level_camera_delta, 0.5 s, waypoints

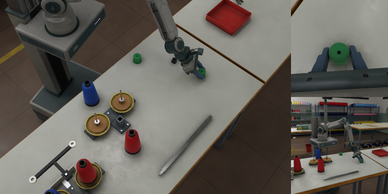R 279 1240 880, 65 75 -13, -20 0 -98, 42. Base. Camera 1264, 0 86 51, 100 0 0

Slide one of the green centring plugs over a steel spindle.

R455443479500514499490
